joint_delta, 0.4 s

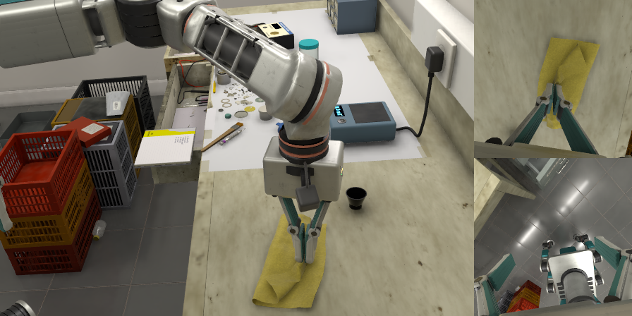R joints 127 3 -93 89 -101 107 -129, 492 58 195, 0 0 -100, 0 -100 0, 144. L joints 107 43 -100 62 127 -101 -19, 714 439 24, 0 0 -100, -93 -37 0, 1. Torso joints 179. Camera 1000 -33 559, -54 64 -55, 80 60 -8

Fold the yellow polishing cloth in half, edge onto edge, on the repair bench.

R500500500500500500500499 L497491503479502497490522
